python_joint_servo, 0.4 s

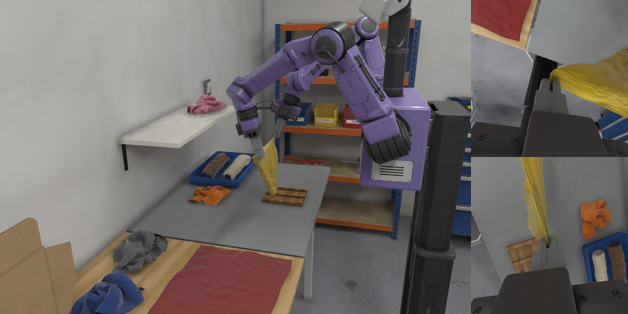R joints 169 26 27 130 -35 -40 -24, 435 -124 321, 35 20 -92, 94 -8 34, 2. L joints 154 2 21 98 22 -85 55, 442 115 321, -26 -5 -96, 17 -99 1, 3. Torso joints 805. Base. Camera 148 1323 732, 28 -90 -32, -96 -29 -3
right.servo_j([2.954, 0.448, 0.467, 2.277, -0.605, -0.690, -0.422])
right.gripper.move(0.002)
left.servo_j([2.696, 0.034, 0.364, 1.714, 0.379, -1.486, 0.962])
left.gripper.move(0.003)
torso.move(0.805)
base.move(0.000, 0.000, 0.000)

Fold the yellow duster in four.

right.servo_j([2.898, 0.684, 0.422, 2.288, -0.603, -0.654, -0.560])
right.gripper.move(0.003)
left.servo_j([2.696, 0.028, 0.365, 1.710, 0.379, -1.491, 0.969])
